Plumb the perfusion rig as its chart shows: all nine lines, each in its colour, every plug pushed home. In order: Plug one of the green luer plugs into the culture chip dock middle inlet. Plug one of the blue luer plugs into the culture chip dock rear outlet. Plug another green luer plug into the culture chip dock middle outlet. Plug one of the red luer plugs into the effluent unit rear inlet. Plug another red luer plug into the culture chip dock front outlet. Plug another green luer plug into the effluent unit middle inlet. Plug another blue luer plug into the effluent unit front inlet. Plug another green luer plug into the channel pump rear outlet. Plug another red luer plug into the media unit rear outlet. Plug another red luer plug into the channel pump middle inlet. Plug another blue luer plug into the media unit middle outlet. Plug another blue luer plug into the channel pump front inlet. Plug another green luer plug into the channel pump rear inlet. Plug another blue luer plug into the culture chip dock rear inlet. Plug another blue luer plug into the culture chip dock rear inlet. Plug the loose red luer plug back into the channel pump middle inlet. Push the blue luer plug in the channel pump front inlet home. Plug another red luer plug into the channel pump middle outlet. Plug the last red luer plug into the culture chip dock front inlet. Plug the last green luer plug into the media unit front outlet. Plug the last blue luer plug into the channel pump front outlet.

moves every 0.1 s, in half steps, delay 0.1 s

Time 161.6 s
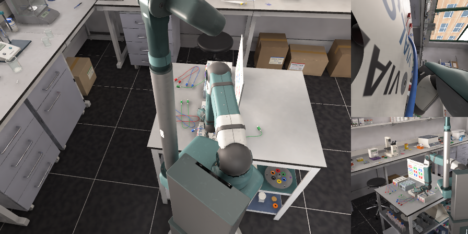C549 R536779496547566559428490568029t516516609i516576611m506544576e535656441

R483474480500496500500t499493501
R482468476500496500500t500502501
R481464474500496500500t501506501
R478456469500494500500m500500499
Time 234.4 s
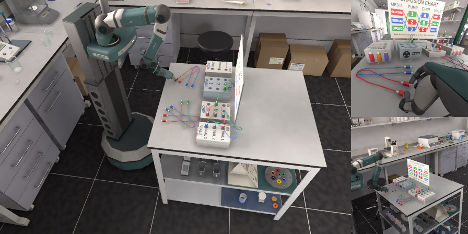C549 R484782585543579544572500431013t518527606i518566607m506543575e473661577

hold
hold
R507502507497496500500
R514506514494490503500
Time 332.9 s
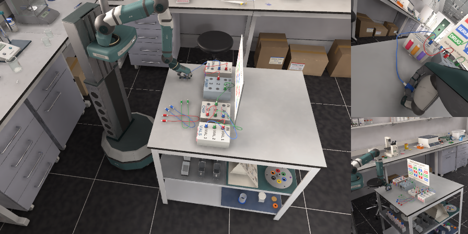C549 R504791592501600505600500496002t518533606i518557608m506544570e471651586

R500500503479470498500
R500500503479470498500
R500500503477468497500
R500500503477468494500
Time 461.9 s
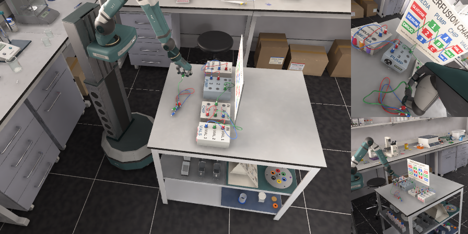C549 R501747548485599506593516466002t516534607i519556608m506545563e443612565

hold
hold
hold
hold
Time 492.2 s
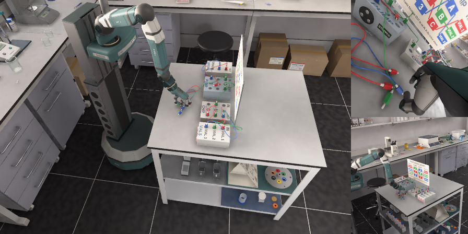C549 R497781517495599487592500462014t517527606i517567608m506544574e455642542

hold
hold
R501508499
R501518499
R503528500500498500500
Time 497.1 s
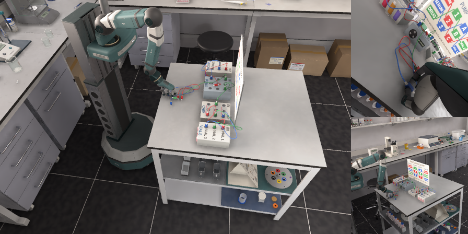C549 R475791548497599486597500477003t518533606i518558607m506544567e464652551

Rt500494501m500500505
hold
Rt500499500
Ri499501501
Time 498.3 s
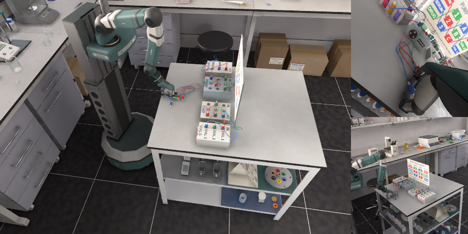C549 R475791548497599486597500477014t518526606i517567608m506543574e464652551

R500482500
R500468500i500499499
R500462500
R500466500
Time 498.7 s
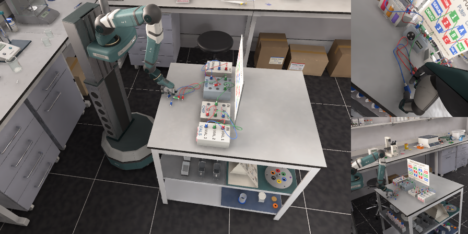C549 R475786548497599486597500477014t518526606i517567608m506543574e463648551

R500476500
hold
hold
hold
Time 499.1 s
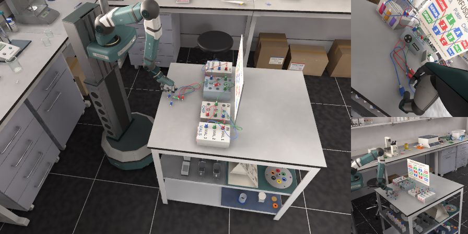C549 R475782548497599486597500477014t518526606i517567608m506543574e461642552

R500498500
R499492499
R500484497
R507474493503504500500t500503499i501497499
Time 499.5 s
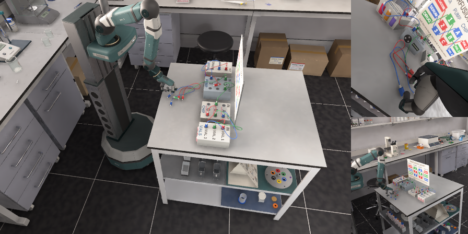C549 R475781548497599486597500477014t518526606i517567608m506543574e461642552

R514470486504508499500t500501500i500499500
R530476471507516496500t500502499i500498499
R542488457510522496500t500500501i500500501
R550494448513526496500
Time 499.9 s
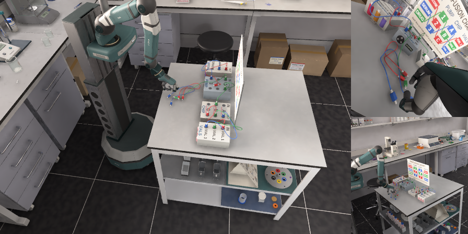C549 R480776544498600490595499469011t518528606i518565607m506543574e458636552

R552498444513528493500
R552498444513528493500
R552498444513526493500
R550498445513526493500
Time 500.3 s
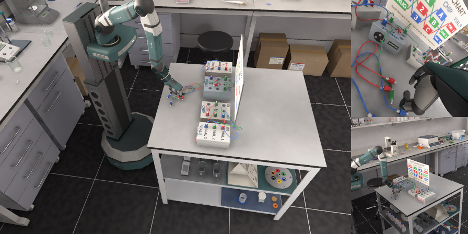C549 R491776533501600501587499451011t518528607i518565608m506543574e455635549

R546498450511524494500
R534498461509518494500
R522498473504512496500
R510500487
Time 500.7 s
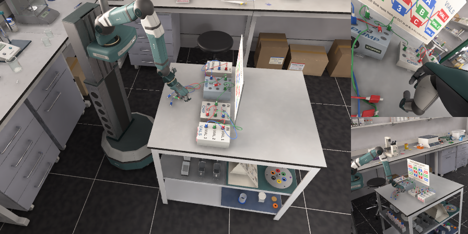C549 R500775524505600508579501438011t518528607i518565608m506543574e455637546

hold
hold
hold
R498502510499496501500t500501500i500499500
R500504523496492501500
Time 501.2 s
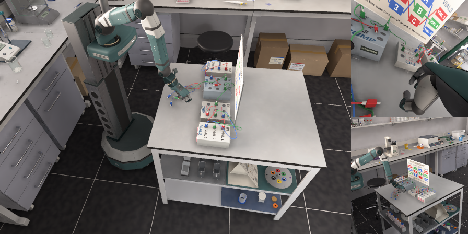C549 R501775523506599508578500437011t518528607i518565608m506543574e455638545

R501506541494484503500
R505508557493476504500
R505510568491472506500
R503512572490470504500
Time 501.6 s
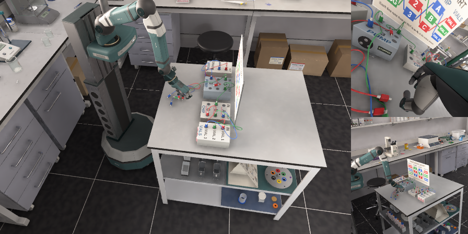C549 R501777534502600504587500451010t518529607i518565608m506543574e458638550

R503512575490470504500
R503512575491470503500
R503510572491470503500
R503510567491472503500
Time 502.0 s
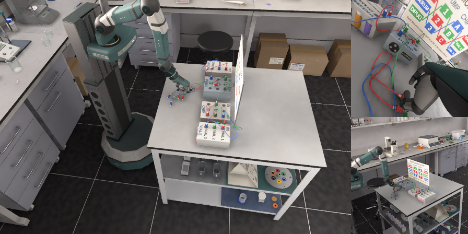C549 R501779547500600498595499468010t518529607i518565608m506543574e461639557

R504508552494478503500
R504506535496486501500
R501502518
R500500508500498500500
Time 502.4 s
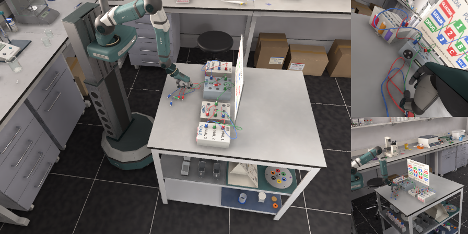C549 R501781556499600493598499482010t518529607i518565608m506543574e464640563

hold
hold
hold
hold
R500512500
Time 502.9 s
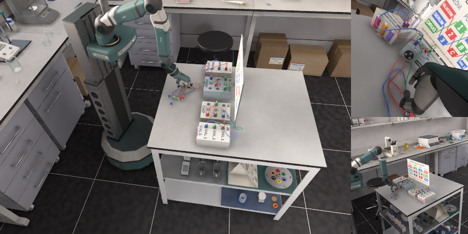C549 R501781557499600493598499482010t518529607i518565608m506543574e464640564

R500524500
R500536500
R500540500
R500534500
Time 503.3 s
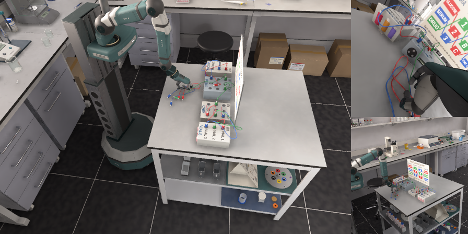C549 R502786557499600493598500482010t518529607i518565608m506543574e466645563

R500522500500500500500
R500510500
hold
hold
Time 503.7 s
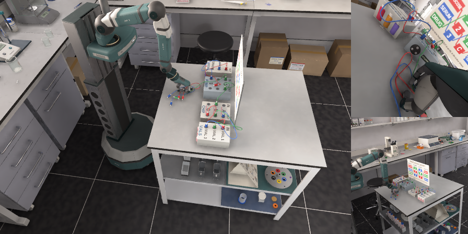C549 R502790557499600493598500482010t518529607i518565608m506543574e468650563

Rt500505500i500495500
hold
Rt500504499i501494499
Rt500502499i501494499
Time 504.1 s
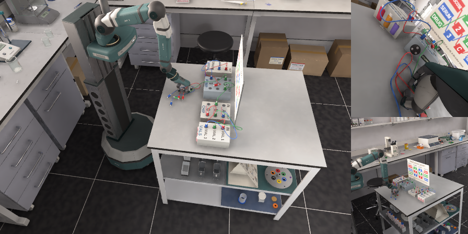C549 R502790557499600493598500482004t518533607i518561608m506543574e468650563

Ri501495500
Rt500502500i500495500
Rt500503500i500495500
Rt500503500i501495499
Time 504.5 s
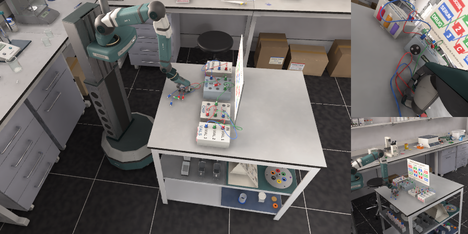C549 R502790557499600493598500482000t518535606i519554608m507543574e468650563

Rt500504500i501495499
Ri501495499
Rt500504500
Rt500501499i500499499
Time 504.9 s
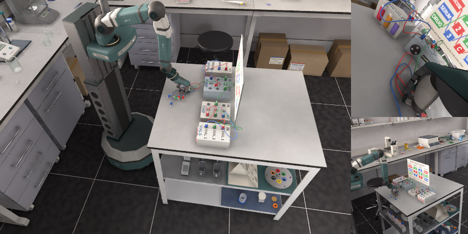C549 R502790557499600493598500482000t518537607i520551608m507543574e468650563

Rt500503498i500497497
Rt500506497i501494496m500500497
Rt501507496i502493495
Ri501493496m500500497
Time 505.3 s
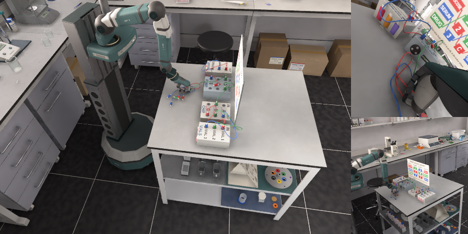C549 R502790557499600493598500482000t518538607i519550608m507544572e468650563

Rm500500497
Rm500500497
Rm500500497
Ri498496497m500500497
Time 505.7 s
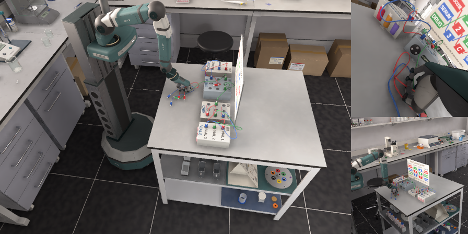C549 R502790557499600493598500482000t518539606i523548607m507544568e468650563

Rm500500497
Rm500500497
hold
Rm500501498
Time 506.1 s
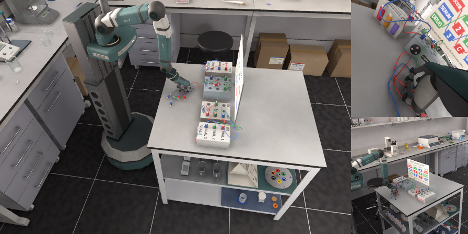C549 R502790557499600493598500482000t518539606i523548607m507544565e468650563

hold
Rm500501499
hold
hold
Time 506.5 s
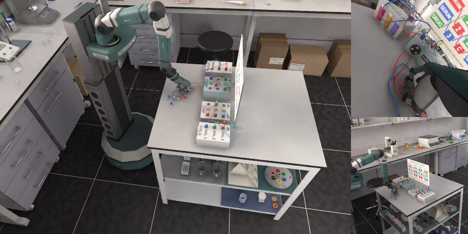C549 R502790557499600493598500482000t518539606i523548607m507545563e468650563

hold
Ri498497498
Rt500503499i497500499m500499502
Rt500496501i497507500m500500506
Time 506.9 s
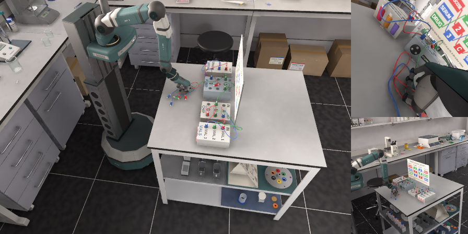C549 R502790557499600493598500482000t518539606i522549607m507545563e468650563

Rt500492502i497513501m500499510
Rt500491502i497513501m500499509
Rt500494501
Rt500498499i499503500
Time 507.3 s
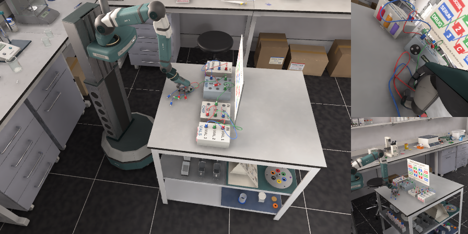C549 R502790557499600493598500482006t518531608i518562608m507543573e468650563

hold
hold
hold
hold
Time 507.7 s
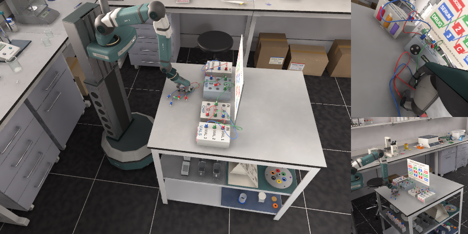C549 R502790557499600493598500482008t518531606i518563608m507543574e468650563

R501504499
R501510499
hold
hold
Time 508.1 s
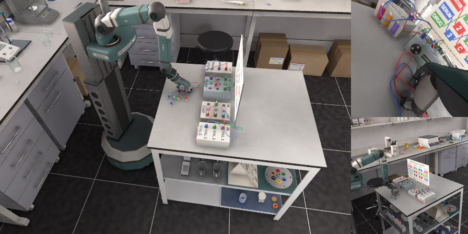C549 R502791556499600493598500482007t518531606i518563607m507543574e468651563

Rt500505500i501496501
hold
Ri500496501
Rt500502500i500495500
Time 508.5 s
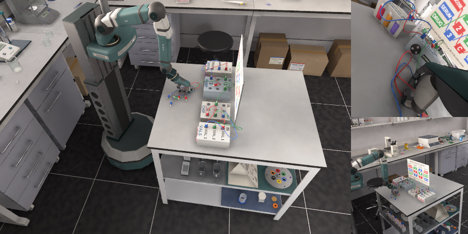C549 R502791556499600493598499482002t518535606i519560608m507543574e468651563

Ri500495500
Rt500502500i501495500
Rt500497500i501496501
Ri501496500
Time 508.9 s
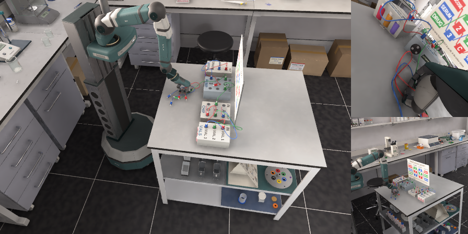C549 R502791556499600493598499482000t518536606i519554607m507543574e468651563

Ri500496500
Ri500496500
Ri500496500
Rt500501499i500500501
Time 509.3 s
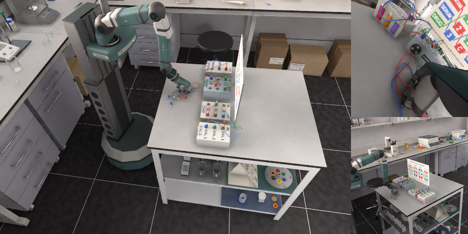C549 R502791556499600493598499482000t518533606i520550607m507543574e468651563

Rt500505499i500498499m500500498
Rt501507497i501496497m500500497
Rt501507497m500500497
Rm500500497
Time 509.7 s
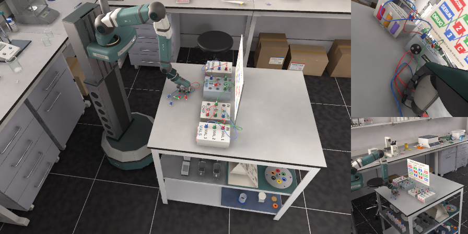C549 R502791556499600493598500482000t518536606i520549606m507543572e468651563

Rt500506498i501495498m500500497
Rm500500497
Rm500500497
Rm500500497
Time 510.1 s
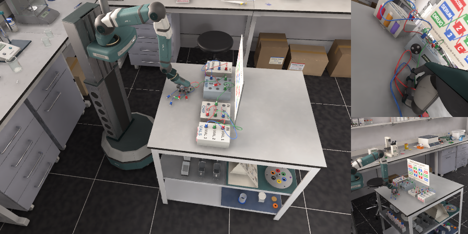C549 R502791556499600493598500482000t518536606i522548606m507543568e468651563

Rm500500497
Rm500500497
hold
Rt501506498m500501498
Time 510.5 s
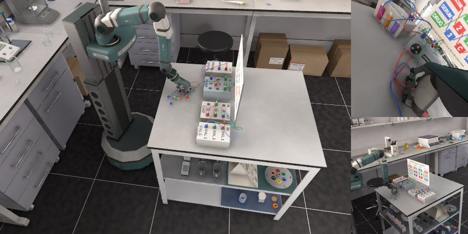C549 R502791556499600493598500482000t518536606i523548606m507543565e468651563

hold
Rm500501499
hold
hold
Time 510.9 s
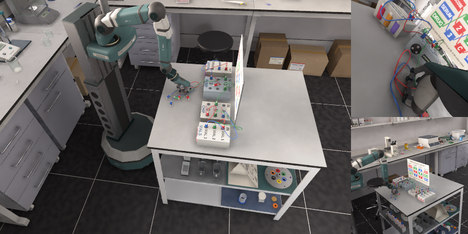C549 R502791556499600493598500482000t518536606i523548606m507545563e468651563

hold
hold
hold
hold
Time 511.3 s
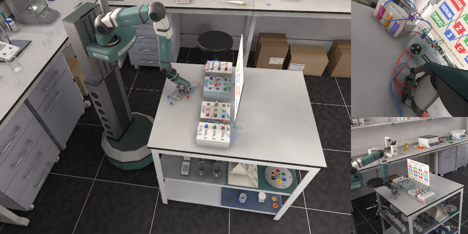C549 R502791556499600493598500482000t518537606i523548606m507545563e468651563

hold
hold
hold
R499494501
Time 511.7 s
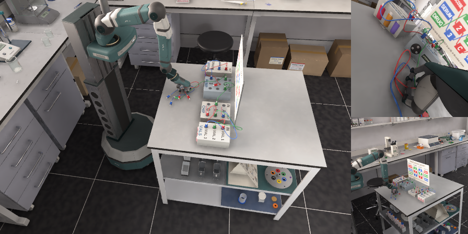C549 R502791556499600493598500482000t518537606i523548606m507545563e468651563

R499484504
R498472507500498500500
R496464510t500506497
R495468521500494500500
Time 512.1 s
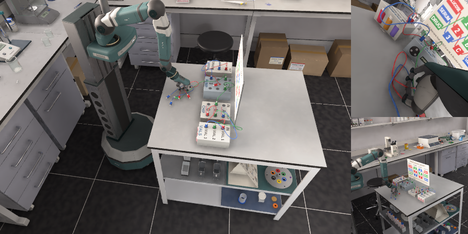C549 R501787558499600493599500483000t518537606i523548607m507545563e467648563

R494480534499492501500
R492490547500488500500
R491496554500488500500
R491498556501486501500
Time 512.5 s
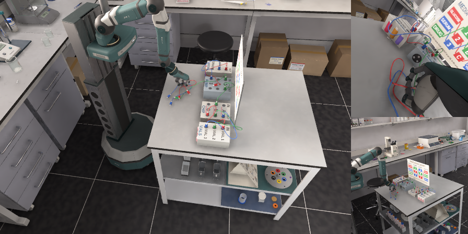C549 R500783565500600493599500490000t518537606i523548607m507545563e466643568

R491500556501486501500
R492508547500488500500
R492516538500492500500
R494520525500494500500
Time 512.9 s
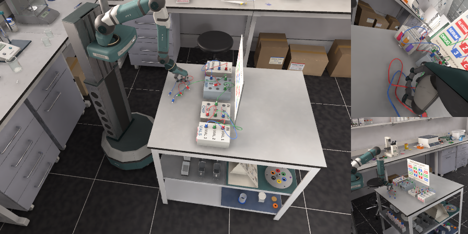C549 R498784575500600493600500499000t518537606i523548607m507545563e468643575

R497516517
R500508508500498500500
hold
R499500501
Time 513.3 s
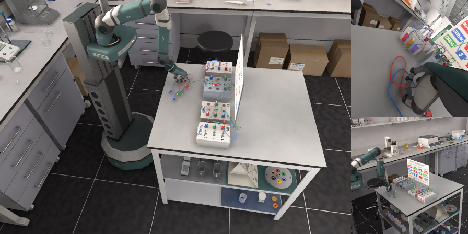C549 R497787578500600493600500501000t518537606i523548607m507545563e469646577

hold
hold
hold
hold
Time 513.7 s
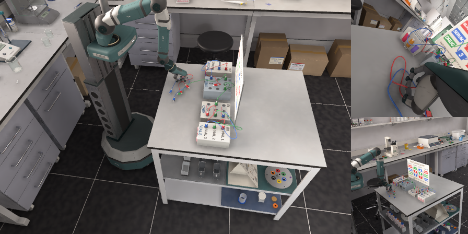C549 R497787578500600493600500501000t518537606i523548607m507545563e469646578

R501492499
R503480497500502500500
R503468494
R504462493500502500500
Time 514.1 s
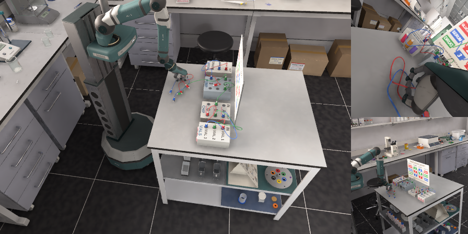C549 R498785578500600493600500500000t518537606i523548607m507545563e468644577

R503460492500502500500
R502460493501504499500
R492468494507512499500
R480480500513518499500
